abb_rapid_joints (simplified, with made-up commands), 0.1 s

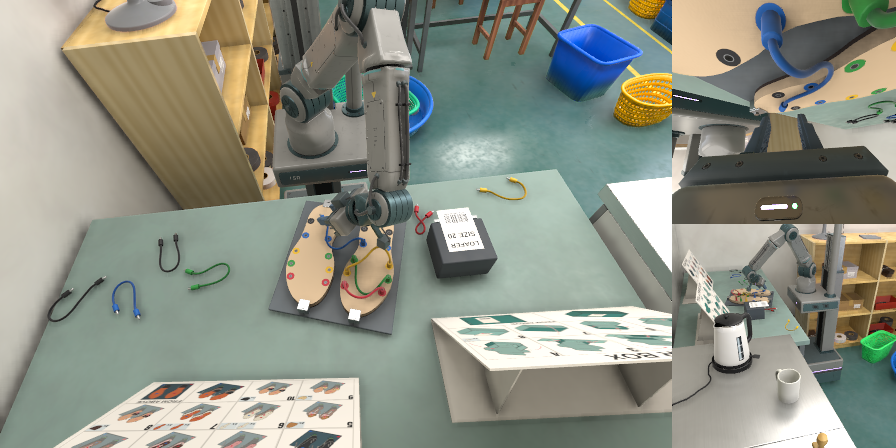R joints -43 36 -31 110 -9 79 -32, 405 34 872, -49 -54 -68, 74 -67 0, 38. Torso joints 422. Camera 884 64 1516, -57 -2 -82, 8 99 -8
MoveAbsJ [-42.8,35.7,-30.8,109.6,-9.2,78.6,-32.0], v10, fine, tool0;
g_MoveTo 38.3;
Set_torso [422.2];

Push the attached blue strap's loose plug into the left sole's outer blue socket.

MoveAbsJ [-42.6,36.0,-30.9,109.4,-8.7,78.7,-31.8], v20, fine, tool0;
g_MoveTo 34.2;
